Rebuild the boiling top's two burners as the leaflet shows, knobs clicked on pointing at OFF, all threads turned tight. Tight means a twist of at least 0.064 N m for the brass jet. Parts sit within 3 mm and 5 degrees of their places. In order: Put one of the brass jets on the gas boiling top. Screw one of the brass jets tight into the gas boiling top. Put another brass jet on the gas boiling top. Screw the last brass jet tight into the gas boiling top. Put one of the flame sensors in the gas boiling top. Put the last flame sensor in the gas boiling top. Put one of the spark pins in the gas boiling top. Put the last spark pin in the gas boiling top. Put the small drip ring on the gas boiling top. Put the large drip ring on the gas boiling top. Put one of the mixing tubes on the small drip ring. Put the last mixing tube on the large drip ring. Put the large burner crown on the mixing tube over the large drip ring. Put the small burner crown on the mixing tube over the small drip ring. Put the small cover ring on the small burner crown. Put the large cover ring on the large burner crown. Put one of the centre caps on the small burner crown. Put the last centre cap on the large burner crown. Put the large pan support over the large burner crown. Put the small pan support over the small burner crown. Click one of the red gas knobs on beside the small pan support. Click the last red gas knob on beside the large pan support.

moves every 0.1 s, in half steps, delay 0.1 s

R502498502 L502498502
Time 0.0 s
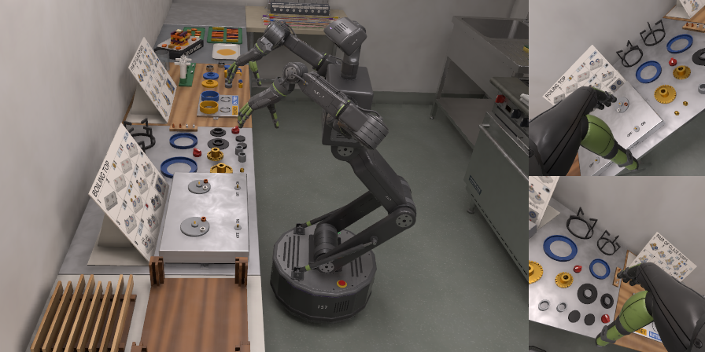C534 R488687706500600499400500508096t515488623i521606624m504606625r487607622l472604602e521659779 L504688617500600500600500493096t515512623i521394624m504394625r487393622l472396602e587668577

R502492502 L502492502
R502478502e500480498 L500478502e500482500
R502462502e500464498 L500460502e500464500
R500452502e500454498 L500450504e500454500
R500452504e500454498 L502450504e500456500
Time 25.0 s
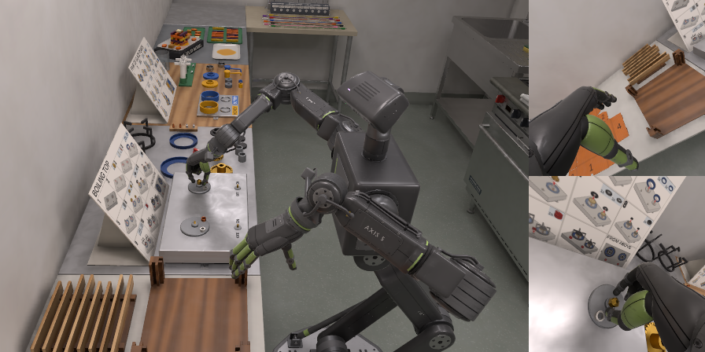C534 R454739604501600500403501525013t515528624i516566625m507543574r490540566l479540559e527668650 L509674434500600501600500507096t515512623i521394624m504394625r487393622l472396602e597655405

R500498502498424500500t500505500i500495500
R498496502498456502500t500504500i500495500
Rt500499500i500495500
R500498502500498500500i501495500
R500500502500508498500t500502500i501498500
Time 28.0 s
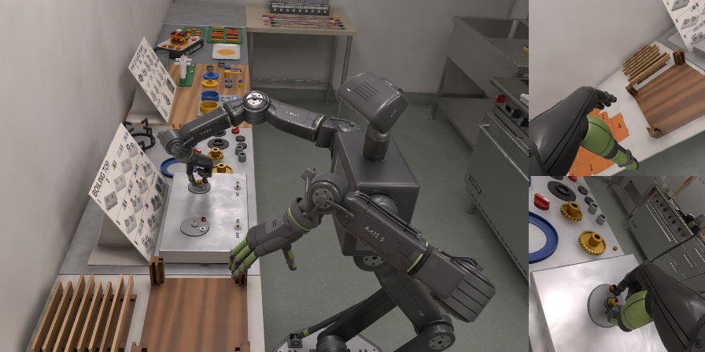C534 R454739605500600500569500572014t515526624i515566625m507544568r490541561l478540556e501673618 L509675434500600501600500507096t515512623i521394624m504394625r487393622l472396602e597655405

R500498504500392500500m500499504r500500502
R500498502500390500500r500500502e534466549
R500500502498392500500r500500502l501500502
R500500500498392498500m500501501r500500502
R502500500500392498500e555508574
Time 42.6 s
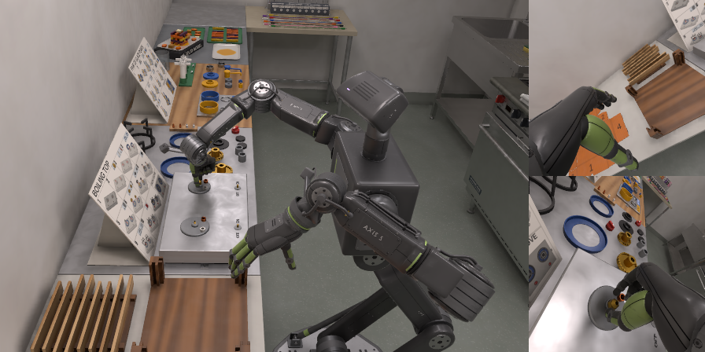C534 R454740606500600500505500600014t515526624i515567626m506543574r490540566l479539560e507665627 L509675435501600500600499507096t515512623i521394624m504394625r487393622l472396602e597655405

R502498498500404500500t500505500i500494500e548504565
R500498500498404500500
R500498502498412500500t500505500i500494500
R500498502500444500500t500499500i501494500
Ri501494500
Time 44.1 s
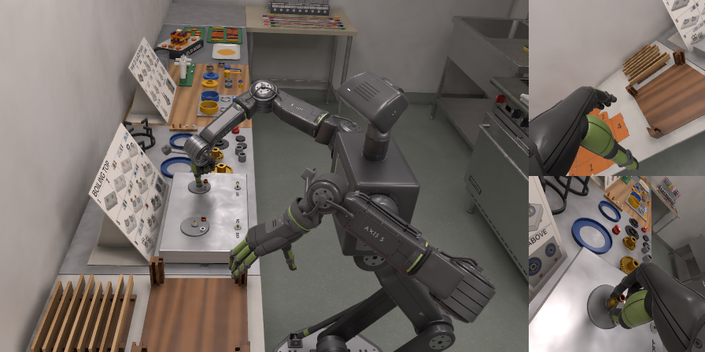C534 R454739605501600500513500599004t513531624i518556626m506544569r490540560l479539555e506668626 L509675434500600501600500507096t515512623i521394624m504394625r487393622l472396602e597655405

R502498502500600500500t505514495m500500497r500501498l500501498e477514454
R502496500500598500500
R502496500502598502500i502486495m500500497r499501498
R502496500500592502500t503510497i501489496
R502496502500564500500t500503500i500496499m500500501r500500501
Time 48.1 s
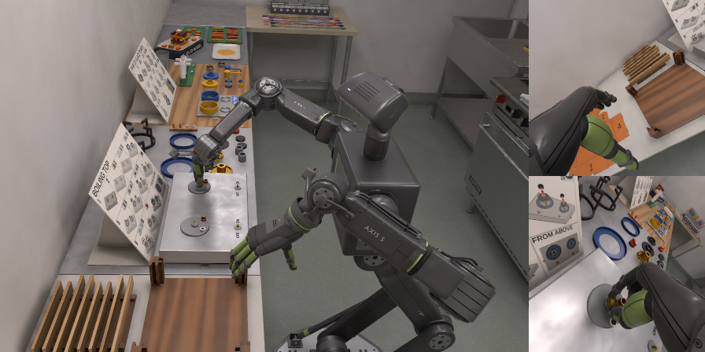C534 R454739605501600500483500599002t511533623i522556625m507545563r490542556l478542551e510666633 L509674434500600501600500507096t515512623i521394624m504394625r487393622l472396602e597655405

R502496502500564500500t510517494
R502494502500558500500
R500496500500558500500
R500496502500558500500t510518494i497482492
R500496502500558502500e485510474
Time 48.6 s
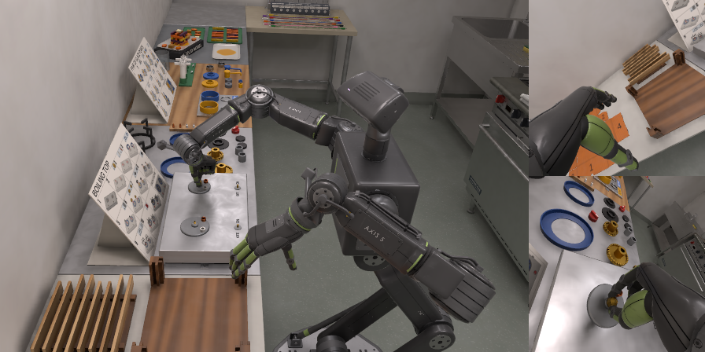C534 R455740605501600500541500591002t512533623i522556625m507545563r490543556l478542551e504669623 L509674434500600501600500507096t515512623i521394624m504394625r487393622l472396602e597655405

R500496502500558502500t511518494e487500471
R502496500500558500500
R502496500500558500500t512518493i500482492
R502496500500550500500
R502498502500500500500
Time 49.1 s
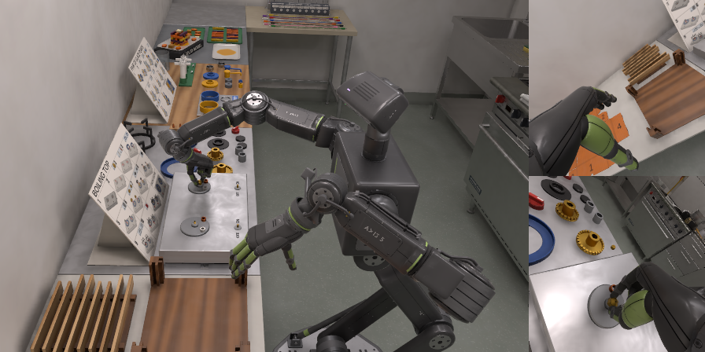C534 R454740605500600500582499558004t511532623i518557625m507545563r490543556l478542551e500672617 L509674434500600501600500507096t515512623i521394624m504394625r487393622l472396602e597655405

Rt513520493i502483493
Rt502515495
Rt493507498i503484493
Rt492503500
Ri503484493
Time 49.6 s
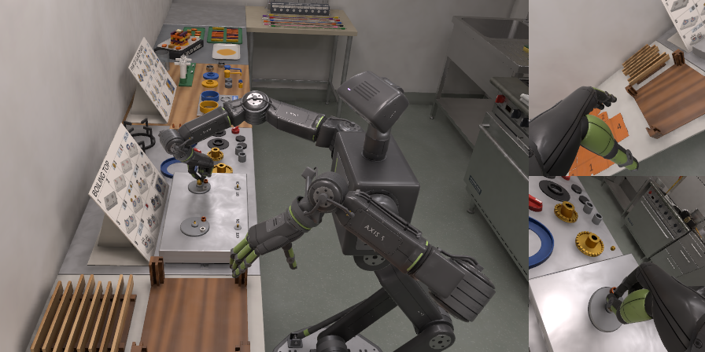C534 R455740606500600501579499561000t525548619i517553624m507545563r490543556l478542551e501673617 L509674435500600500600500507096t515512623i521394624m504394625r487393622l472396602e597655405

R501496492t492500500i502488495m500500501r500500501l500500501
R501494492t491491503i500498499m500500502r500499504l501499504
Rt491482505i499510501m500499506r500498508l501498506
Rt491479505i499513501m499499510r500499505l501498506
Rt489477505i498512501
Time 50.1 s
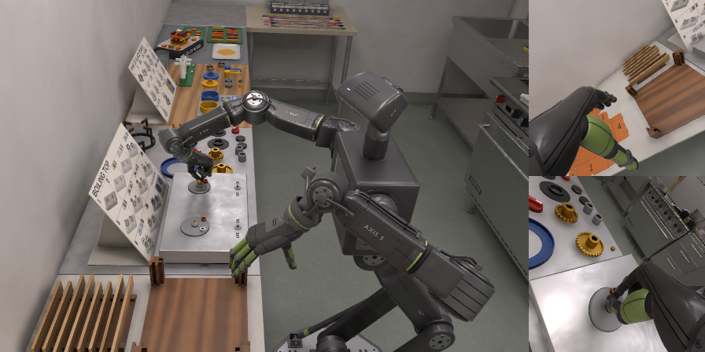C534 R454739606500600501579499561000t524543620i516558625m507544568r490541562l479540556e501672617 L509674435500600500600500507096t515512623i521394624m504394625r487393622l472396602e597655405

Rt488479504r500500502l500499502
Rt487482502l500500502
R502488500t498497500i500501500r500500502
R498470502t502504500r500500502l500500501
R508462513498502502500t504505500i500501500r500499501
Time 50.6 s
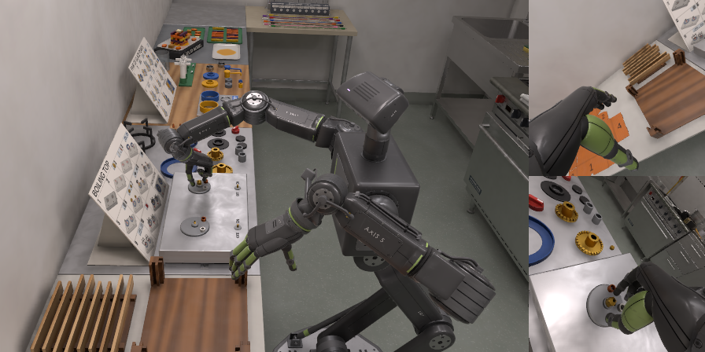C534 R454737604501600500579499562019t512521625i515567625m506544574r490541565l479539560e500672616 L509675434500600501600500507096t515512623i521394624m504394625r487393622l472396602e597655405

R523464530498508502500
R542472552500510500500t501502500
R554484568500512498500
R559498578500512500500
R559514580500512500500
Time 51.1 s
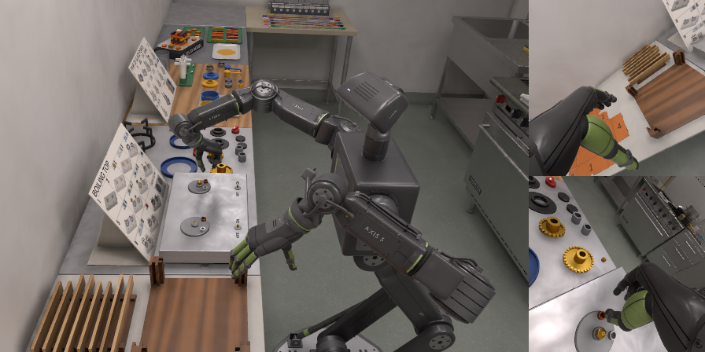C534 R463730616500600500584500555015t515526625i515567625m506544574r490540566l479539560e507667628 L509674434500600501600500507096t515512623i521394624m504394625r487393622l472396602e597655405

R559528578500510500500
R558538572498508498500
R560546566500508498500
R559552560500508500500e550516547
R560556554500506500500
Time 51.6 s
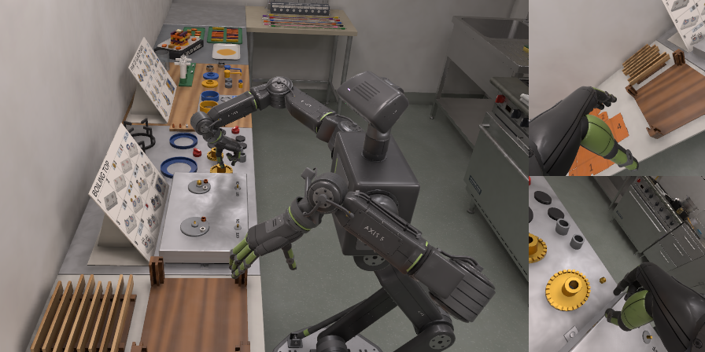C534 R479740636500600500588500548015t515526625i515567625m506544574r490540566l479539560e521671646 L509674434500600501600500507096t515512623i521394624m504394625r487393622l472396602e597655405

R559552544500504500500
R552544534500504500500
R537530522
R521518512500502500500
hold
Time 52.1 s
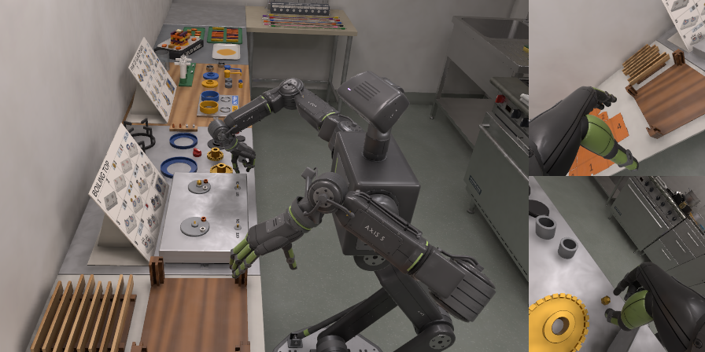C534 R491752645500600499590501544015t515526625i515567625m506544574r490540566l479539560e533675655 L509674434500600501600500507096t515512623i521394624m504394625r487393622l472396602e597655405

hold
R502498500
hold
R502500502
R504512504500504500500
R507524507502506500500
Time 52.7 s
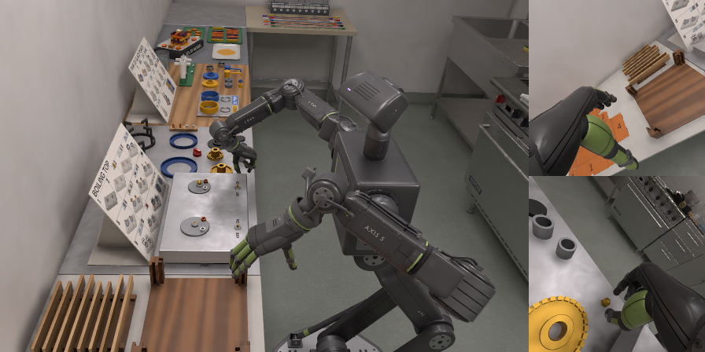C534 R492753646500600499590501544015t515526625i515567625m506544574r490540566l479539560e534676656 L509674434500600500600500507096t515512623i521394624m504394625r487393622l472396602e597655405

R505528506
R502524502
R500514500
hold
hold
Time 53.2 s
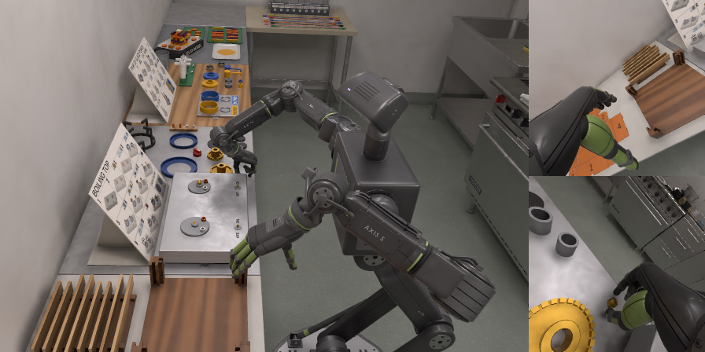C534 R493759647500600500591500542014t515527624i515567625m506544574r490540566l479539560e533678655 L509674434500600501600500507096t515512623i521394624m504394625r487393622l472396602e597655405

Rt500499500
Rt500505500i500496500
R502500500
R502498500t500505500i500495500
Rt500505500i500495500
Rt500505500i500495500
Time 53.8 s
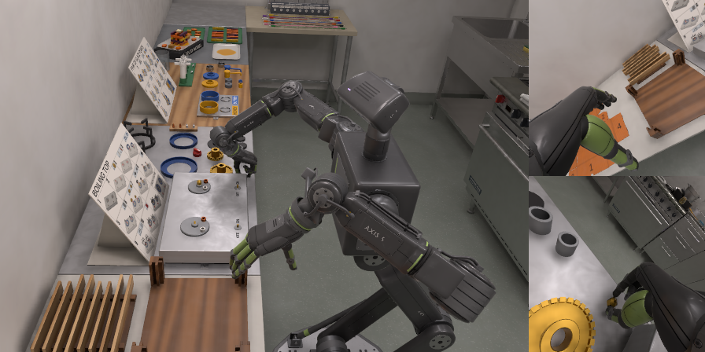C534 R493759646499600500591500542008t515530625i515564625m506544574r490540566l479539560e533678655 L509674434500600501600500507096t515512623i521394624m504394625r487393622l472396602e597655405

Rt500505500i501495500
Rt500502499i500498499
Rt501507497i501493497m500500499r500500499l500500499
Rt501513496i502488496m500500497r500500497l501500497
Rt501515495i502486495
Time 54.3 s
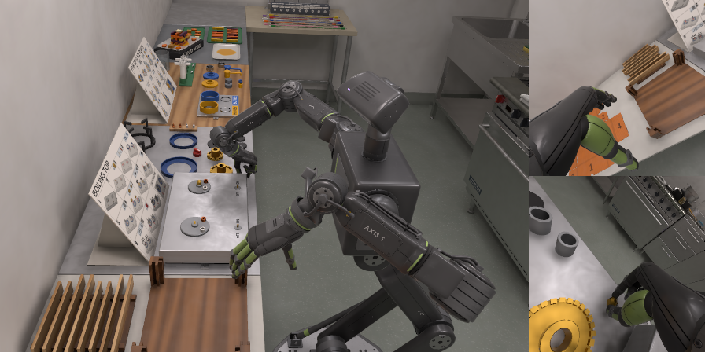C534 R493759647500600500591500542004t515533624i516560625m506544574r490540566l479539560e533678655 L509674434500600501600500507096t515512623i521394624m504394625r487393622l472396602e597655405

Rm500500497r500500497l501501497
R500490500m500500497r500500497
R502480500m500500497l500500498
R502468500500496500500m500500497r500500497l500500498
R500460498500488500500
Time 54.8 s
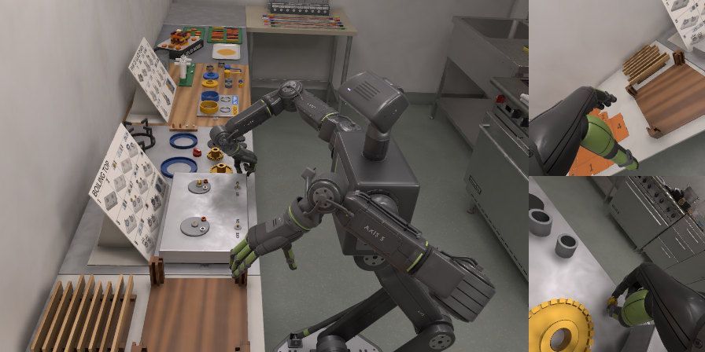C534 R493757647500600500591500542003t515534624i516559625m506544569r491540561l479540555e533677656 L509674434500600500600500507096t515512623i521394624m504394625r487393622l472396602e597655405

R497454492500480500500t502514496m500500497r500501497l500501498
R494450485500470500500
R489452477500464500500m500500497r499501498l500501498e498478496
R487460471500462500500e493476493
R486470467500462500500m500501498r499501499
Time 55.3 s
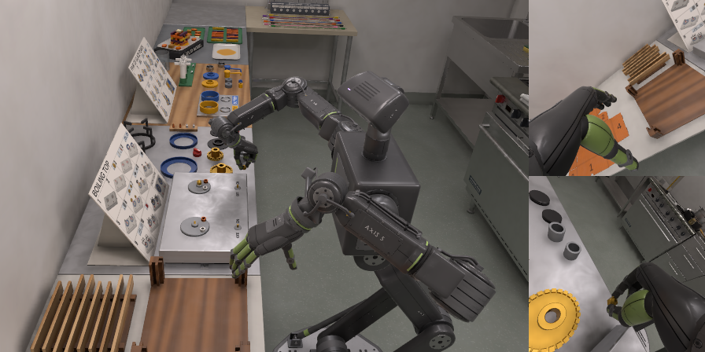C534 R491745644500600500580500560003t515534624i516559625m506544565r490541557l479541552e535673657 L509674434500600500600500507096t515512623i521394624m504394625r487393622l472396602e597655405

R486476465500462500500
R484480462500464500500
R483482460500464500500m500500499r500502499l500501499
R483486458500462500500
R483488458500462500500
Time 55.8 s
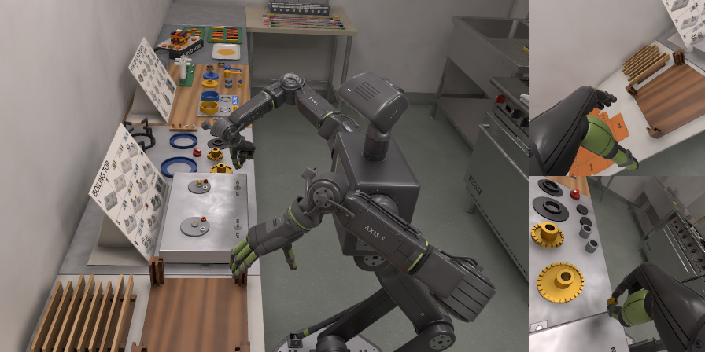C534 R487739634500600500554500584004t515534624i516559625m506545563r490542556l478542551e531669654 L509674434500600500600500507096t515512623i521394624m504394625r487393622l472396602e597655405

R483490456500462500500
R483492456498462500500
R483492456498462500500
R483492456500464500500
R481494454500464500500
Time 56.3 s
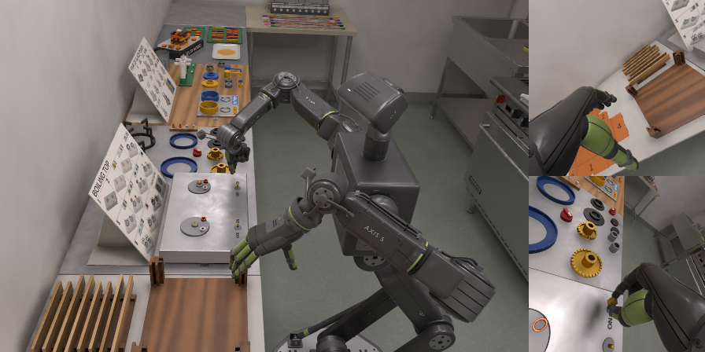C534 R482737622500600500521500598003t515534624i516559625m506545563r490543556l478542551e526667649 L509674434500600501600500507096t515512623i521394624m504394625r487393622l472396602e597655405

R483496454500462500500e479484478
R483496452498462500500
R483494452498462500500
R483496454500462500500
R485496453500462500500
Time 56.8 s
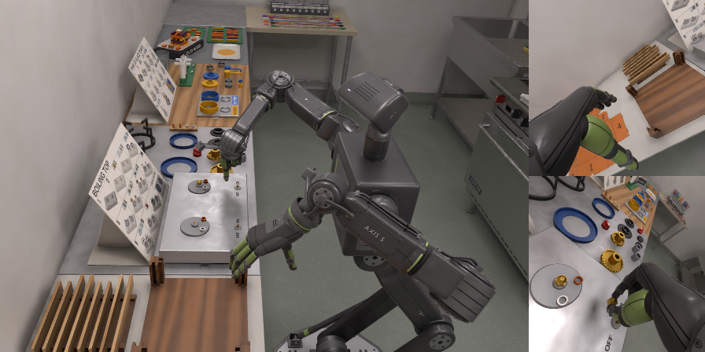C534 R477735609500600500486500599003t515534624i516559625m506545563r490543556l478542551e520663643 L509674434500600501600500507096t515512623i521394624m504394625r487393622l472396602e597655405

R484496451498462500500
R483496452498462502500
R483496452500462502500
R485496453500464500500
R485494453498464500500
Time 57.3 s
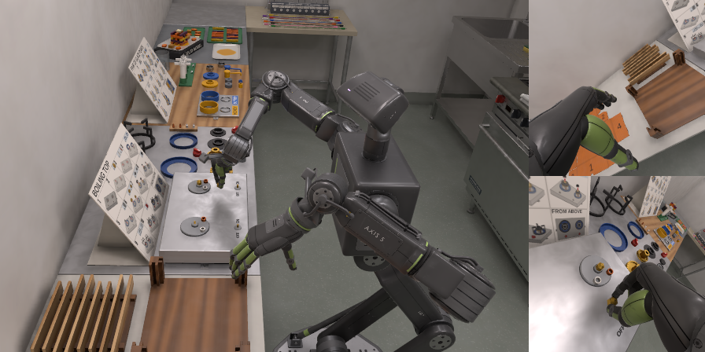C534 R472735595500600500452500588003t515534624i516559625m506545563r490543556l478542551e516662638 L509674434500600501600500507096t515512623i521394624m504394625r487393622l472396602e597655405

R485494453498462500500
R485496453500462500500
R487496453500462500500e490490483
R487496455498462500500e492490485
R487494455498462500500
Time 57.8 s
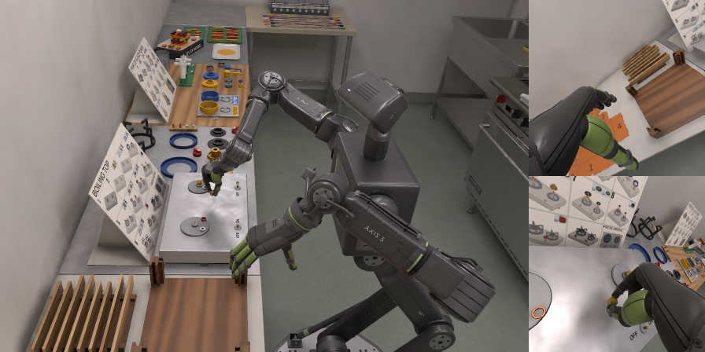C534 R468734582500600500424500566003t515534624i516559625m506545563r490543556l478542551e512660633 L509674434500600501600500507096t515512623i521394624m504394625r487393622l472396602e597655405

R487494457498462500500
R487496459498462502500
R487496459498462502500
R487496459500464500500
R488496461500462500500
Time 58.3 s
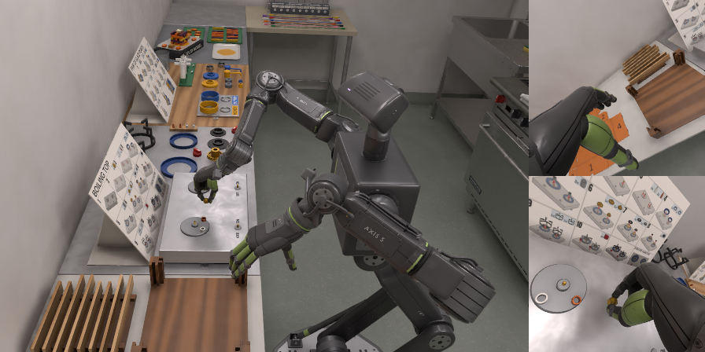C534 R464733570500600500406500535003t515534624i516559625m506545563r490543556l478542551e511660631 L509675434500600501600500507096t515512623i521394624m504394625r487393622l472396602e597655405

R490496463498462500500
R490496465498464500500
R490496467498462500500
R492498469498462500500
R493500471500462500500
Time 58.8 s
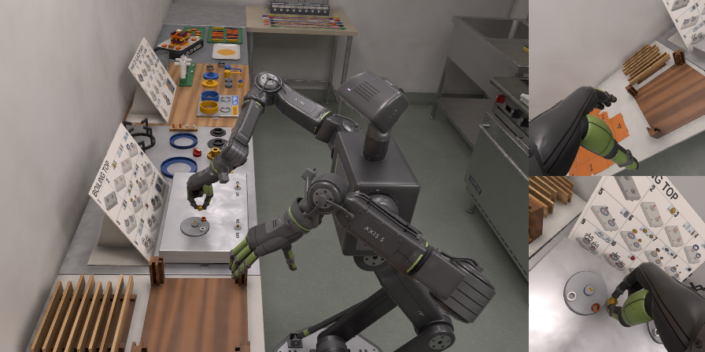C534 R460733559500600500400500500003t515534624i516559625m506545563r490543556l478542551e509660629 L509675434500600501600500507096t515512623i521394624m504394625r487393622l472396602e597655405

R493500473500462500500e497498494
R495502476498464500500
R496502480498464502500
R496504484498464500500
R497504490498470500500
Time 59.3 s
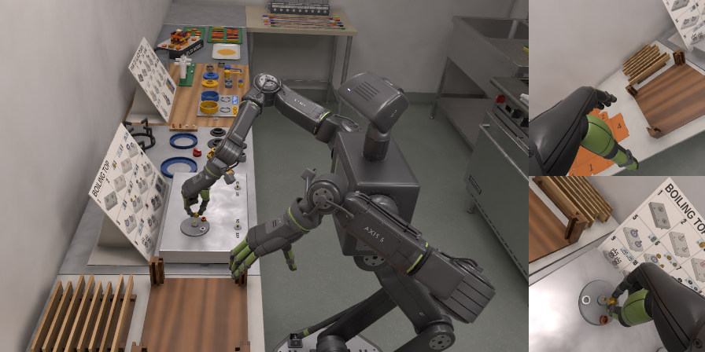C534 R458733552500600500406500465003t515534624i516559625m506545563r490543556l478542551e509661628 L509675434500600501600500507096t515512623i521394624m504394625r487393622l472396602e597655405

R499506494500478500500
R500504498500488500500
hold
hold
R502496502
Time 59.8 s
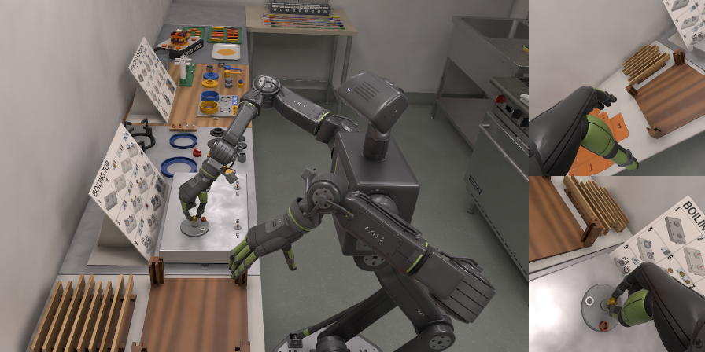C534 R457735549500600500414500450003t515534624i516559625m506545563r490543556l478542551e509663629 L509675434500600501600500507096t515512623i521394624m504394625r487393622l472396602e597655405

hold
R502498502
R502502502
R502506502
R502508502
R502508502
hold
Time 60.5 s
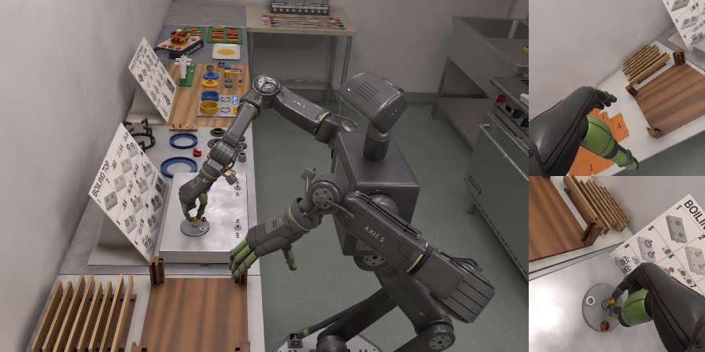C534 R457736549500600500413500450003t515534624i516559625m506545563r490543556l478542551e508663629 L509675434500600501600500507096t515512623i521394624m504394625r487393622l472396602e597655405

R502502504
hold
Rt503514495i502487496
hold
hold
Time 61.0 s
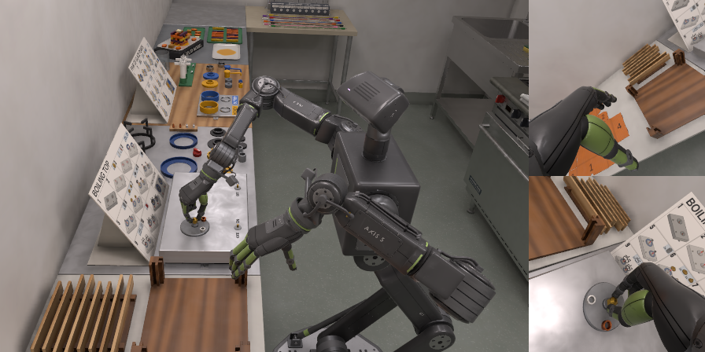C534 R457737550500600500413500450004t515534624i516559625m506545563r490543556l478542551e508664629 L509675434500600501600500507096t515512623i521394624m504394625r487393622l472396602e597655405

R502500502
R502504500
R502506500
Rt500514496i502486495
hold
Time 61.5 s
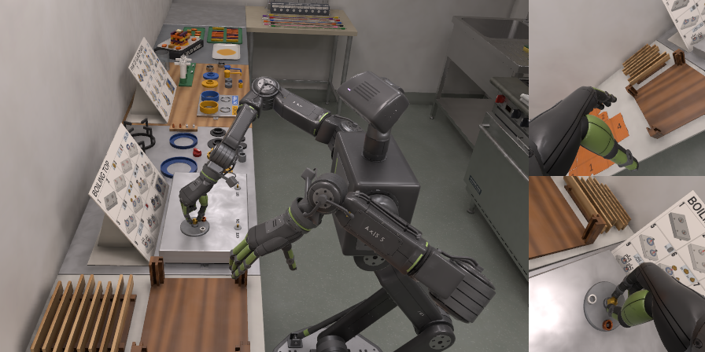C534 R457738550500600500413500450004t516534624i516559625m506545562r490543556l478542551e508664629 L509674434500600501600500507096t515512623i521394624m504394625r487393622l472396602e597655405

hold
R502500502500514500500
R502498502500534500500
R500498502502566500500t502515495i502488496e482490464
R500498504502592500500
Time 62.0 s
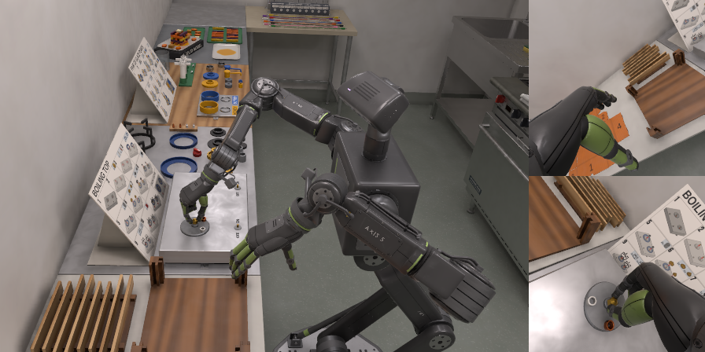C534 R457738550500600499408500460004t514534624i516559625m506545562r490543556l478542551e507664627 L509674434500600501600500507096t515512623i521394624m504394625r487393622l472396602e597655405

R500498504502602502500
R500498504500606502500t504515495
R501498506500606502500
R501498506502604500500
R500498504502606500500
